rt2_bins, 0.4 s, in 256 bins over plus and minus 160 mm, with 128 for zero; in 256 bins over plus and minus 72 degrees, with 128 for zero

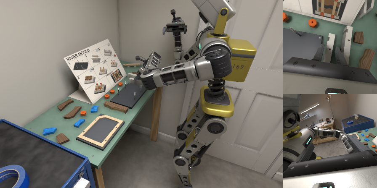R 259 -137 373, -1 100 -8, 99 0 -12, 110. L 473 -112 51, 57 -11 -81, -20 -98 0, 36. Base. Camera 192 903 614, 20 -81 -55, -97 -25 2

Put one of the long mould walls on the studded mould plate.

0 128 128 128 128 128 128 0 127 128 121 128 128 128 172 128 128 128
